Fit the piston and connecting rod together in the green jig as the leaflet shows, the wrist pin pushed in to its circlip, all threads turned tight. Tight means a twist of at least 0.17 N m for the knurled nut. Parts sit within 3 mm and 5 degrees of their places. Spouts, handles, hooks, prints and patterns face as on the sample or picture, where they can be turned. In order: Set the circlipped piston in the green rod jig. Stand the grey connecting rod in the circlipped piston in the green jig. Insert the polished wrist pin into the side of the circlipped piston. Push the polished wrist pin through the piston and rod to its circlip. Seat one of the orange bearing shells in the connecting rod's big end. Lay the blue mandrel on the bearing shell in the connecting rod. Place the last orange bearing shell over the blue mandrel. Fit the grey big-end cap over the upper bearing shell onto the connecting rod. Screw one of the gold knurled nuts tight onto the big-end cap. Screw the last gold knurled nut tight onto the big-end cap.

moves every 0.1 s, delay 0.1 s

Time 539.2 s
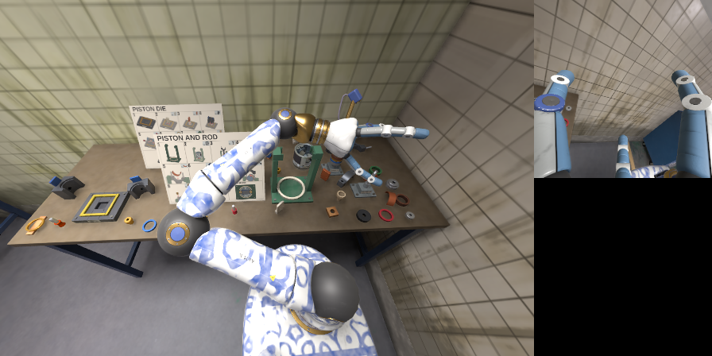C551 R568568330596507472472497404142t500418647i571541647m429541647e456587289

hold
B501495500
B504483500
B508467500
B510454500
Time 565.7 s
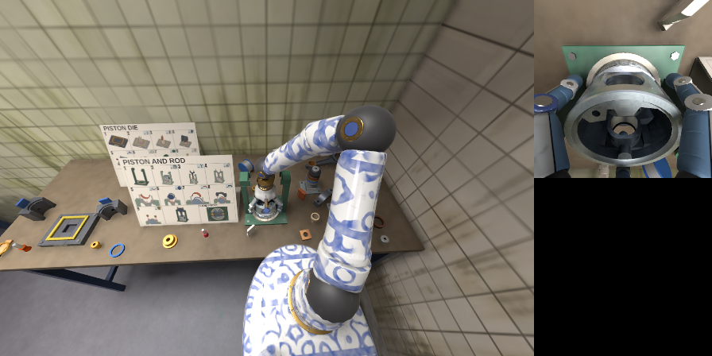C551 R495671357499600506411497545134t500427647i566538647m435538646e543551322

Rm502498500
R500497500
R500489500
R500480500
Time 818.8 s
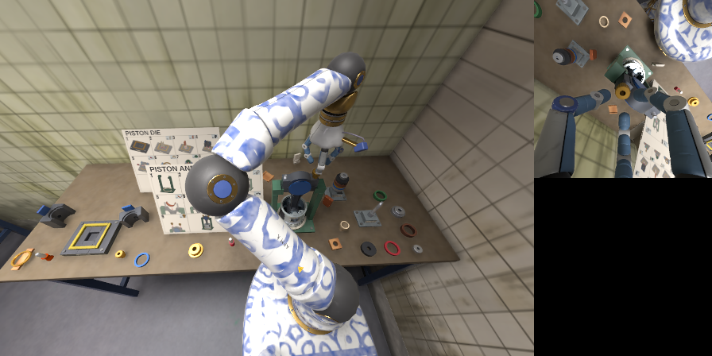C551 R537597349502600499405501470039t500471646i524513646m478514646e479556295

R500495500m497500501
Rt500499500i501501500
hold
hold
B499502500
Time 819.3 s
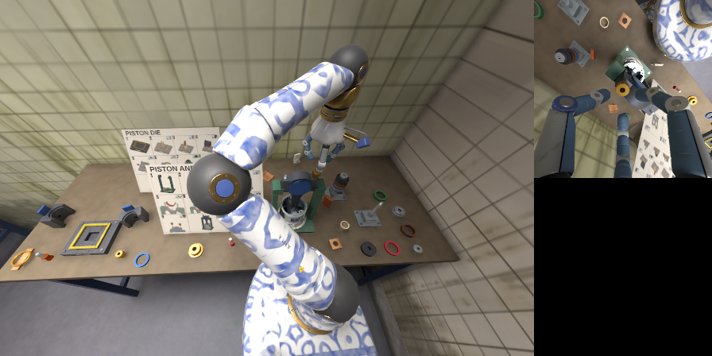C551 R537596349501600499404501470042t500471646i525514646m475514647e480555295

B497507500
B495513500
R499500499 B492520500
B490526500
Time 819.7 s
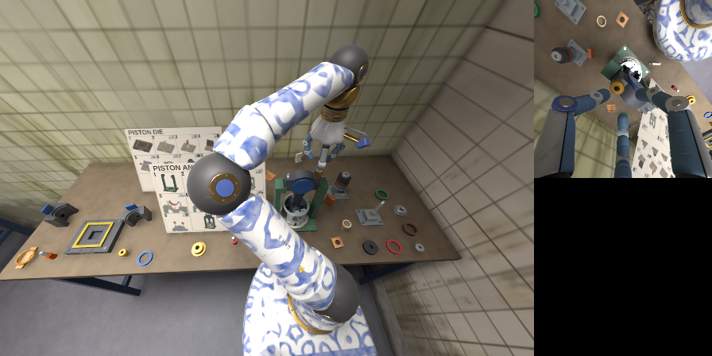C551 R537596349501600499404501470043t500471646i525514646m475514647e480555295

B488531499
B487535499
B486538499
B485539500
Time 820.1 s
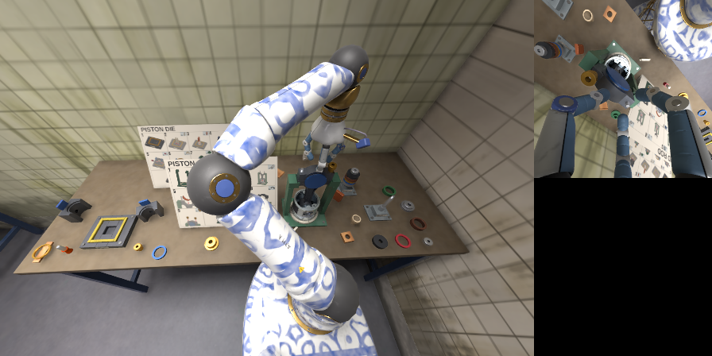C551 R537596349501600499404501470043t500471646i525514646m475514647e480555295

B484539500
B485537500
B486535499
B488532499
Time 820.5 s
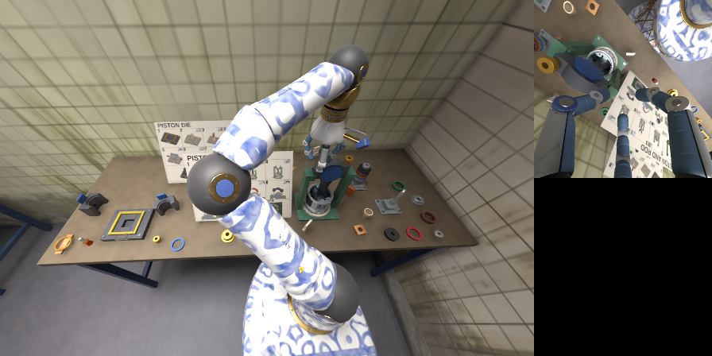C551 R537596349502600499405501470043t500471646i525514646m475514647e480555295

B490528499
B492522500
B494515500
B496508500
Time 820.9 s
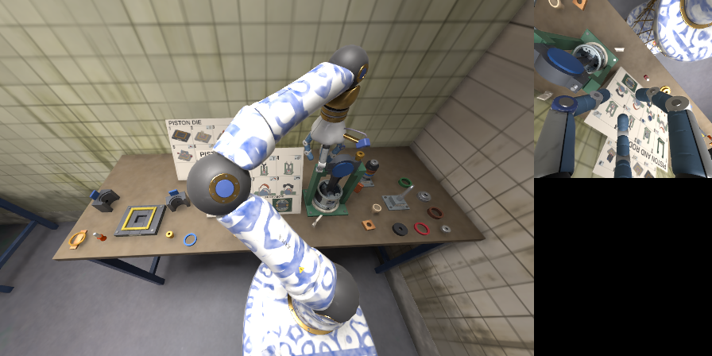C551 R537596349502600499405501470043t500471646i525514646m475514647e480555295

hold
hold
hold
hold
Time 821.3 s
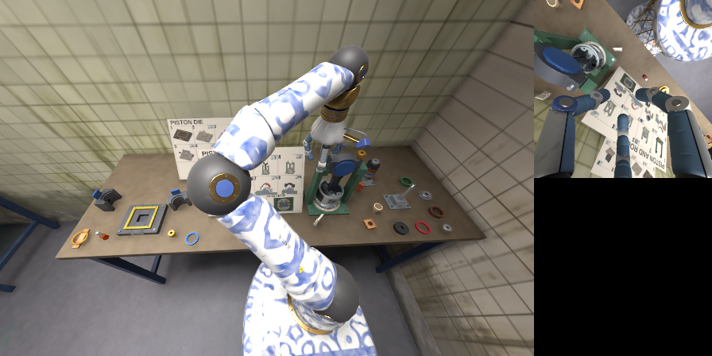C551 R537596349501600499404501470043t500471646i525514646m475514647e480555295

hold
R492504499500496500500
R482508497500492500500
R470513495500488500500
R462517494500485500500
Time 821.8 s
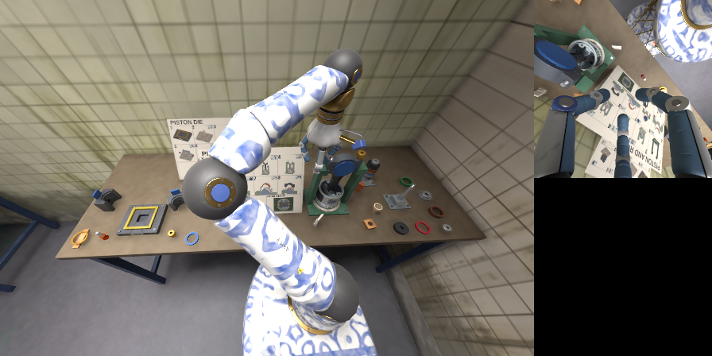C551 R532598348502600499407501463043t500471646i525514646m475514647e476557290

R456520493500482501500
R454521492500480501500
R453522492499480501500
R453522493499480501500
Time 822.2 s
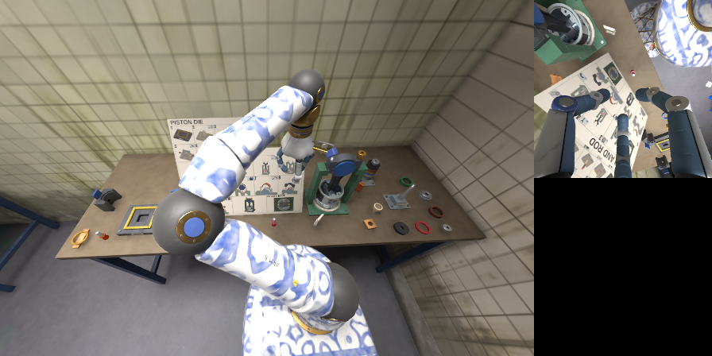C551 R513607345502600499420501439043t500471646i525514646m475514647e468562277

R453522493500480501500
R453522492500480501500
R453521493500480501500
R453521493500480501500
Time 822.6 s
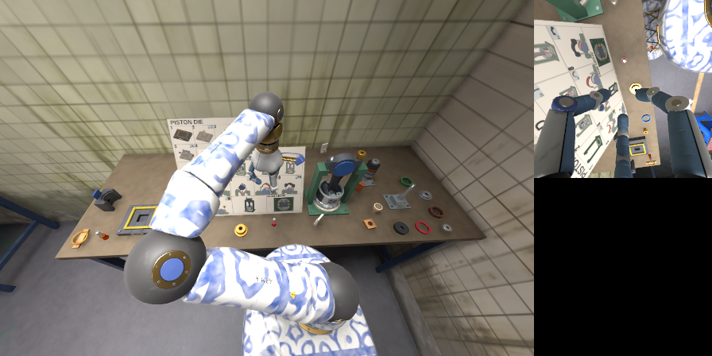C551 R493617341501600499442500419043t500471646i525514646m475514647e464566265

R453521493500480501500
R453522493500480501500e494512483
R453522493500481501500
R453522494500481501500
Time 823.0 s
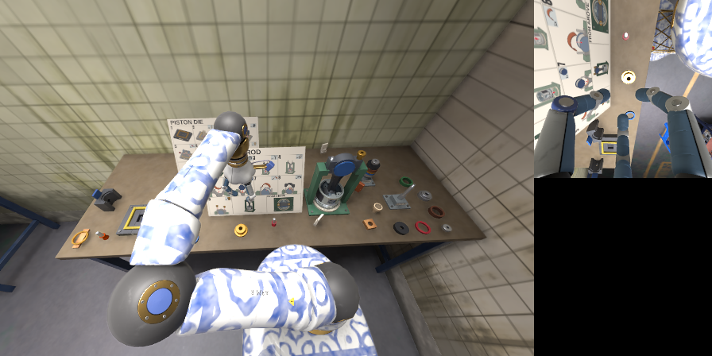C551 R472626338501600499468500405043t500471646i525514646m475514647e461571258

R453521493500480501500
R453521493500480501500
R453521493500480501500e494512494
R453522494500480501500e493514497
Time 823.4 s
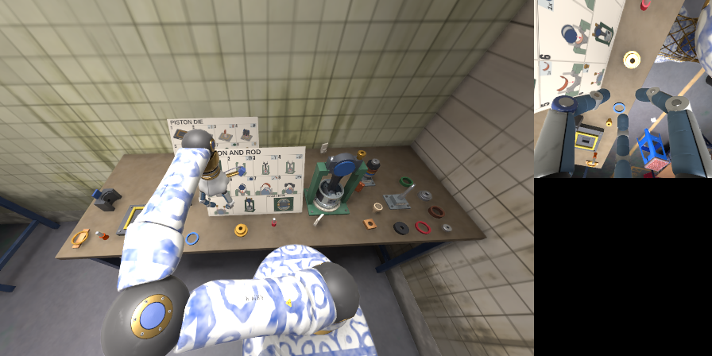C551 R452635335502600499496499400043t500471646i525514646m475514647e459576254

R453522494500480502500e494513499
R453522494500481502500
R453521494500481501500
R453521494501480501500
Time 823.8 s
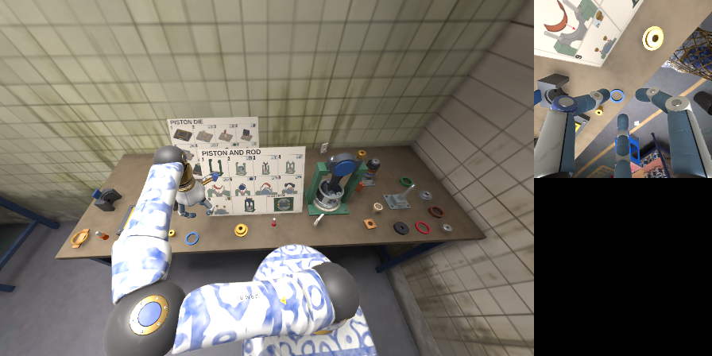C551 R432645331501600499525499403043t500471646i525514646m475514647e456582255

R453522495501480501500
R453522494500480501500
R453521495500481501500e492519514
R456521495500481502500e492521515
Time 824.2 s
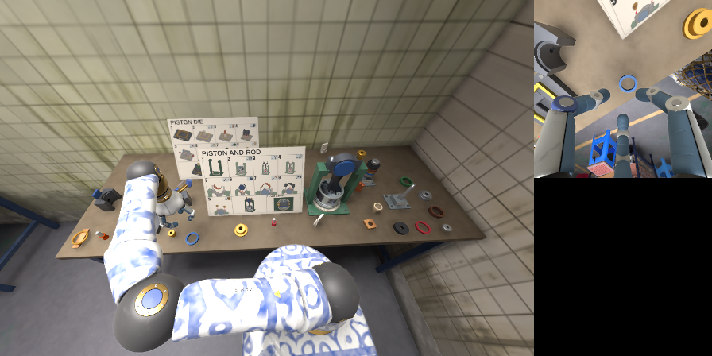C551 R412654328502600500553499415043t500471646i525514646m475514647e453589260

R464521496500483502500
R473520498500486501500
R484517500500492501500
R494514501500497501500
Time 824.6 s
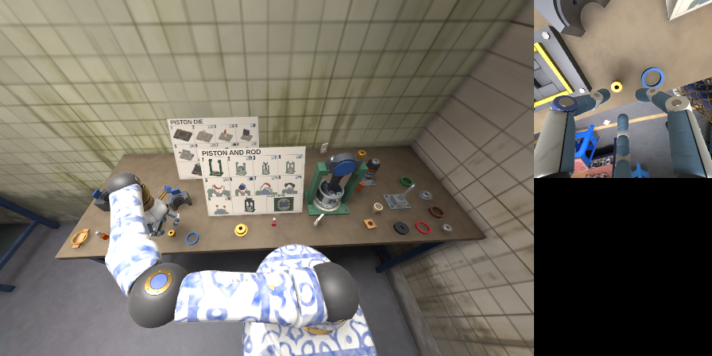C551 R398663325501600500571499429043t500471646i525514646m475514647e451596265

R499508501
hold
hold
hold
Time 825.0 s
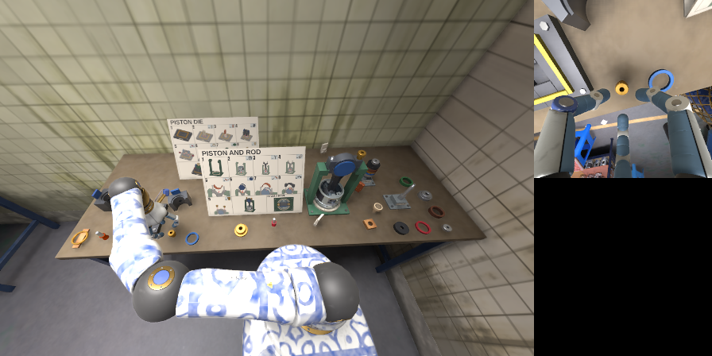C551 R397666326500600500571500430043t500471646i525514646m475514647e450597265

hold
hold
hold
R501499501
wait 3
R499507499500499501500
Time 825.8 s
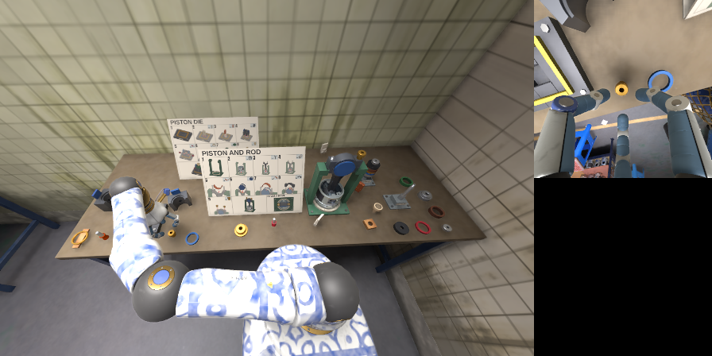C551 R397666326500600500571500430043t500471646i525514646m475514647e450597265

R499515498
R499519498500500501500
R500519498500500501500
R500519499
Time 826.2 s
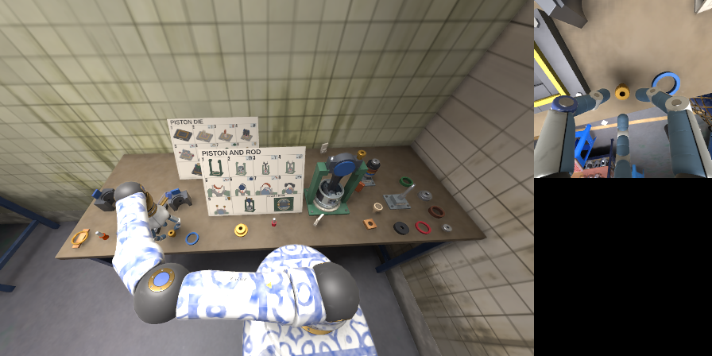C551 R397673325499600500572501430043t500471646i525514646m475514647e450600264

R500519500
R500517501
R500513500
R500507500
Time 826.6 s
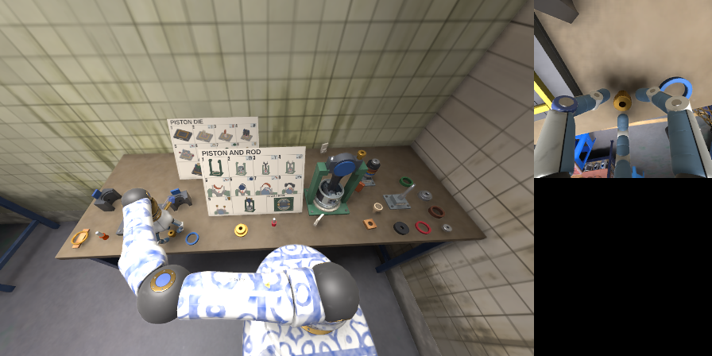C551 R396681325499600500572501430043t500471646i525514646m475514647e449603265

hold
R501500500
Rt500502500i498499500m503499500
Rt500507500i493496500m507496500
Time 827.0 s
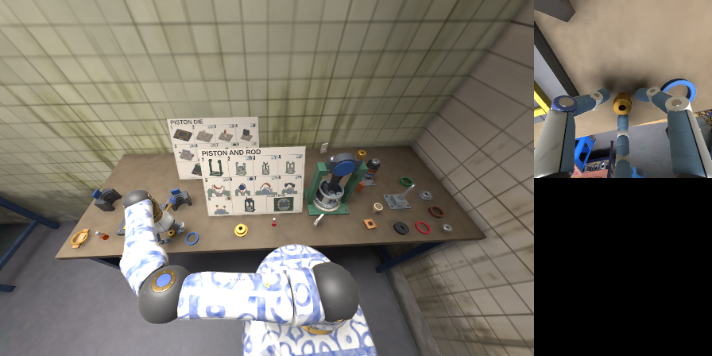C551 R397681325499600500572501430042t500471646i525514646m475514647e449604264

Rt500511500i490495500m510494500
Rt500511500i490495500m511494500
Rt500508501i493496500m504497500
Rt500501499i497498498m504497497
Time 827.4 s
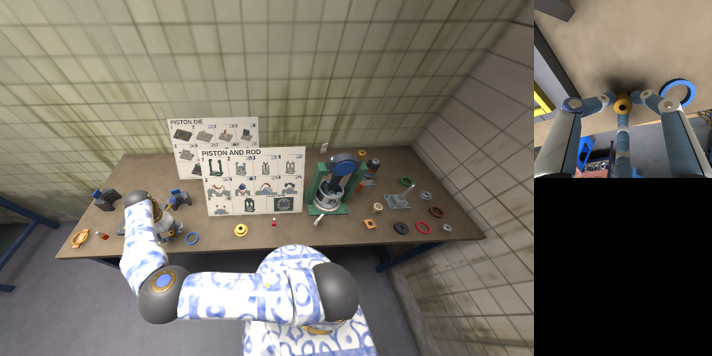C551 R397681325498600500572501430024t500480647i517510647m483510648e449603264

Rt500504496i492496495m508494494
Rt500506495i490494493m512492493
Ri491495495m510494495
hold
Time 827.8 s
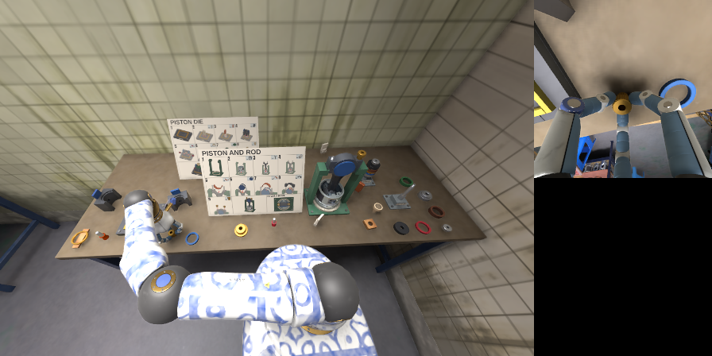C551 R397681325499600500572501430022t500480646i516509645m484509646e449604264

Ri492496496
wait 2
R501491500
R503481501500501500500
R512472503500504500500
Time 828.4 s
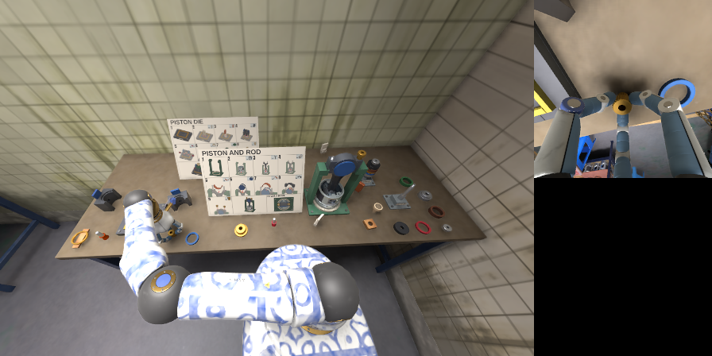C551 R397679325499600500572501430022t500480645i516509645m484509646e450601264

R523469506500508500500t500508497i491495496m510494495e504481489
R535471509500511500500t500509496i490494495m512493494e505480487
R543474511500513500500t500510496i488493494m513492493e506479488
R547476512500513499500t500511495i487493493m514492492e506480492
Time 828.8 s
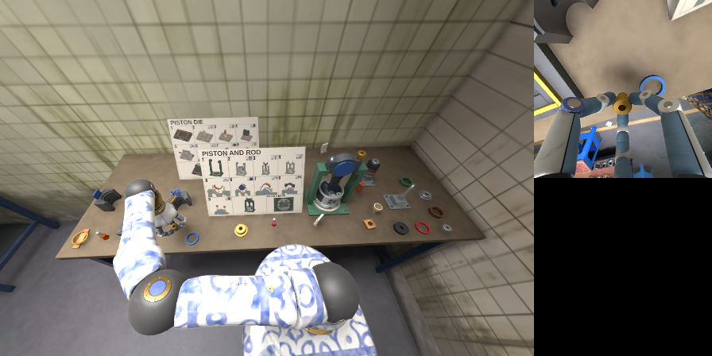C551 R408667328498600500562502422022t500480645i516509645m484509646e452593259

R547477512500513499500e506482494
R547477512500513499500e506483497
R548477512499514499500e506483499
R548477512499514499500
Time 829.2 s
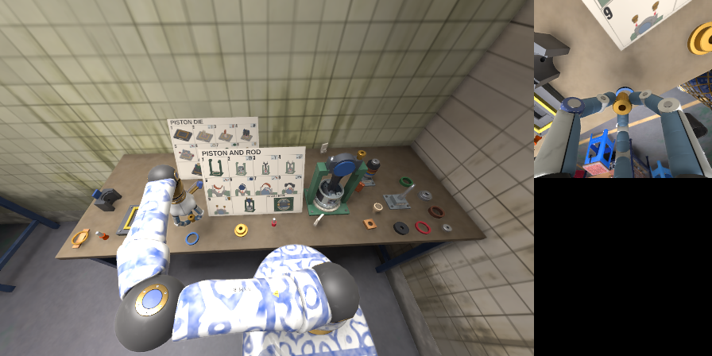C551 R428657334498600500546501411022t500480645i516509645m484509646e455585257

R547477513500513499500
R547477513500513499500
R547477512500513499500e505488507
R547478512500513499500
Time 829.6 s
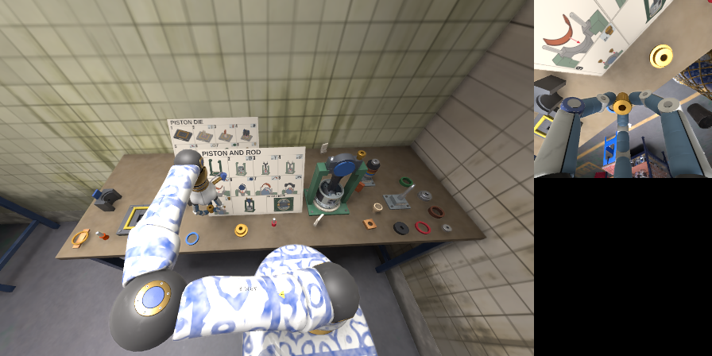C551 R447648339498600500528501404022t500480645i516509645m484509646e457578259

R547478512500513499500
R547477513500514499500m513491493
R547477513499514499500
R547477513499513499500e505490519
